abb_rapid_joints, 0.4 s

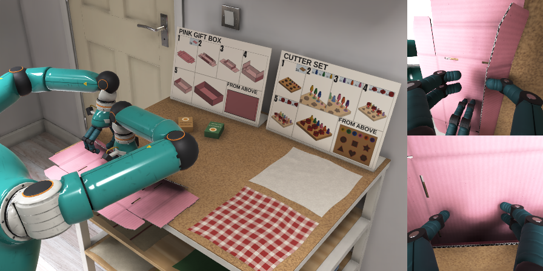R joints 120 51 -82 107 96 -82 -9, 472 -51 18, 1 1 -100, -1 100 1, 93, tips 0 -56 145, 12 52 146, -12 56 146. L joints 113 53 -70 92 -75 99 67, 492 100 48, -23 0 -97, 97 1 -23, 39, tips 0 26 129, 12 -30 131, -12 -30 131. Torso joints 343. Base. Camera -267 -972 897, 65 54 -53, 64 -77 0
T_ROB_R: MoveAbsJ [120.4,51.4,-82.3,106.9,95.7,-82.5,-8.8], vmax, fine, tool0;
T_ROB_R: g_MoveTo 93.1;
T_ROB_R: Set_thumb [0.0,-56.0,144.8];
T_ROB_R: Set_index [11.5,52.4,145.7];
T_ROB_R: Set_middle [-11.5,56.0,146.1];
T_ROB_L: MoveAbsJ [112.9,52.5,-69.6,92.1,-75.4,99.3,66.9], vmax, fine, tool0;
T_ROB_L: g_MoveTo 39.1;
T_ROB_L: Set_thumb [0.0,26.4,129.3];
T_ROB_L: Set_index [11.5,-29.8,130.6];
T_ROB_L: Set_middle [-11.5,-29.9,130.7];
Set_torso [343.2];
Set_base [0.0,0.0,0.0];

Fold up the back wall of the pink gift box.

T_ROB_R: MoveAbsJ [119.1,50.8,-83.5,106.3,94.6,-81.7,-8.6], vmax, fine, tool0;
T_ROB_R: g_MoveTo 78.0;
T_ROB_R: Set_thumb [0.0,-52.7,145.7];
T_ROB_R: Set_index [11.5,51.8,146.7];
T_ROB_R: Set_middle [-11.5,53.4,147.0];
T_ROB_L: MoveAbsJ [114.7,49.6,-69.8,83.1,-75.7,101.8,61.3], vmax, fine, tool0;
T_ROB_L: g_MoveTo 38.1;
T_ROB_L: Set_thumb [0.0,25.9,129.6];
T_ROB_L: Set_index [11.5,-30.1,130.7];
T_ROB_L: Set_middle [-11.5,-30.2,130.8];
Set_base [0.1,0.1,0.0];
